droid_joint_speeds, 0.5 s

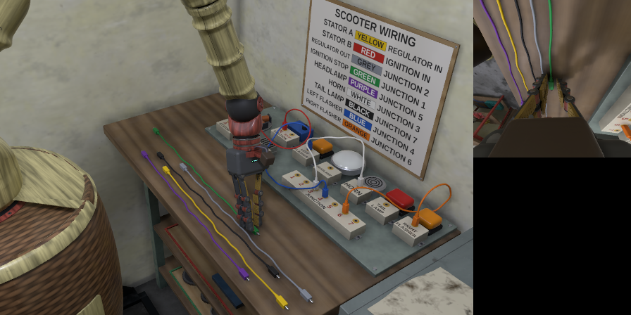R joints 96 45 35 79 -33 35 -57, -109 -522 25, -30 19 -94, -19 -97 -14, 21. Torso joints 387. Base. Camera -707 132 806, 58 -59 -56, -71 -71 0

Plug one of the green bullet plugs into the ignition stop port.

[0.00, 0.01, -0.01, -0.01, 0.01, 0.01, -0.02, 1.00, 0.000, 0.000, 0.000, 0.000]
